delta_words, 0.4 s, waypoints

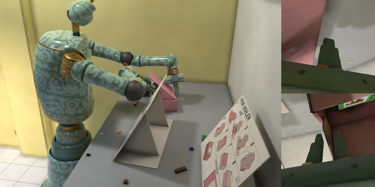R 90 577 1350, 82 57 4, -2 -3 100, 20. L 219 628 1449, 18 89 -42, 98 -17 6, 0. Base. Camera 1495, 0 39 92, 100 1 0

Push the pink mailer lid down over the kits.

R left 59 up 28 away 6 tipnear 2 ccw 1 tipleft 15 L down 2 tipaway 0 open 1 B500500500
